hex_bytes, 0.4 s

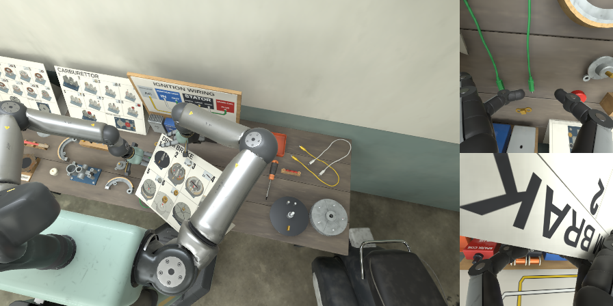R -174 998 461, -10 99 14, -100 -10 -3, 23, tips 0 -21 129, 23 110 121, 0 19 130, -23 101 131. L -423 1158 435, 8 99 13, -97 5 22, 46, tips 0 39 138, 23 -102 130, 0 -25 131, -23 -101 130. Base. Camera 1208, 0 93 38, 100 0 0

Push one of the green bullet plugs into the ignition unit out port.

7FE80C80E81B7F1815D048008008008007BE83680080D80C8007F680C800800800800800800C838007747D58008008008008187F3800800800800800800
